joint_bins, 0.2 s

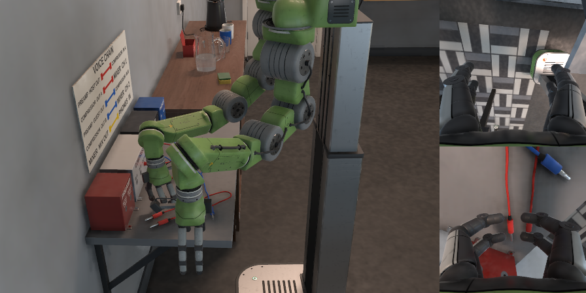R joints -37 16 33 45 147 115 54, 468 98 40, -7 10 -99, -56 82 12, 24, tips 18 -20 131, 18 20 131, -18 20 131, -18 -20 131. L joints 54 -16 84 44 119 151 155, 332 503 210, 0 0 -100, 0 -100 0, 126, tips 18 74 147, 18 -74 147, -18 -74 147, -18 74 147. Torso joints 743. Base. Camera 237 1368 962, 2 -87 -48, -100 -1 -3

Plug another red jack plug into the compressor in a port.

128 129 127 127 128 127 128 49 128 128 128 128 128 128 128 128 128 128 128 128 128 129 128 128 128 128 128 255 128 128 128 128 128 128 128 128 128 128 128 128 128 128 128 128
